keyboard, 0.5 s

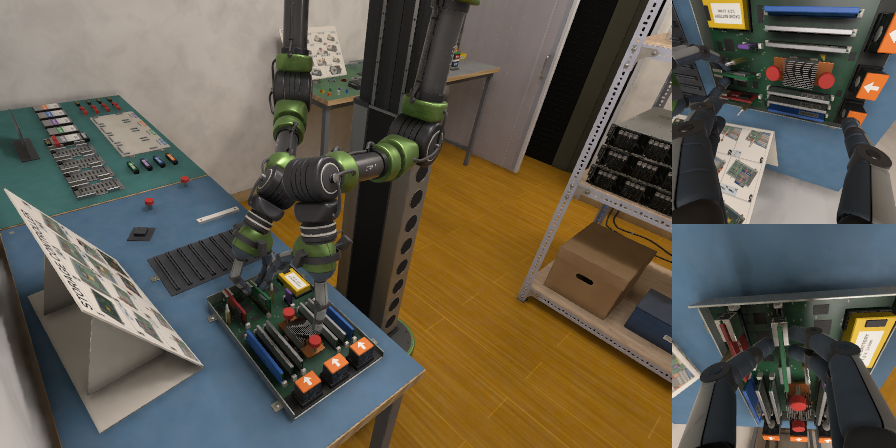R -138 657 690, 2 99 -13, 76 7 65, 13, tips 0 -19 145, 12 12 147, -12 11 146. L -35 551 560, -28 95 11, 59 26 -77, 126, tips 0 75 145, 12 -74 147, -12 -74 146. Base. Camera 702, 4 57 82, 100 -7 0

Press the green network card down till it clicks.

R> x13 thumb 0 7 -3 index 0 -6 -3 middle 0 -7 -3
